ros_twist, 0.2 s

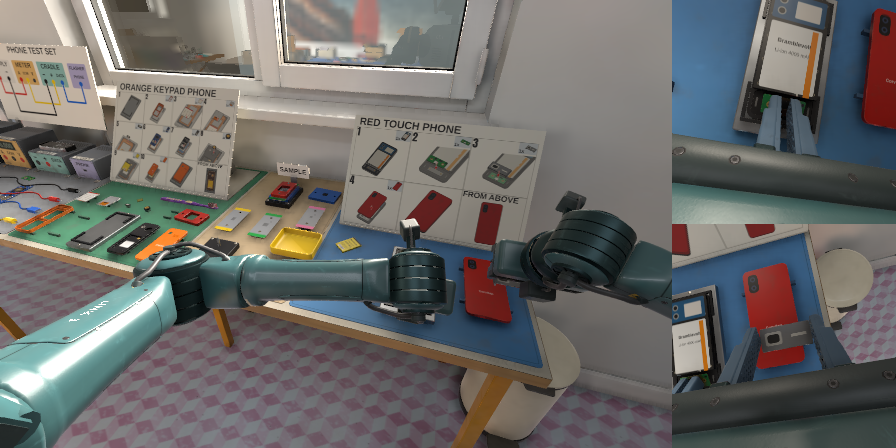R 553 -143 807, 63 0 -78, 0 -100 0, 53. L 512 13 753, 63 0 -78, 0 -100 0, 8. Base. Head 17 35. Camera 113 26 1168, 79 24 -57, 29 -96 0

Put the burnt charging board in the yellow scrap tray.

right_twist: {linear: {x: 0.000, y: 0.000, z: 0.000}, angular: {x: 0.00, y: 0.00, z: 0.00}}
right_gripper: {position: 0.043}
left_twist: {linear: {x: 0.002, y: 0.001, z: 0.026}, angular: {x: 0.00, y: 0.00, z: 0.00}}
left_gripper: {position: 0.000}
cmd_vel: {linear: {x: 0.000, y: 0.000}, angular: {z: 0.00}}
head: {pan: 0.00, tilt: 0.00}
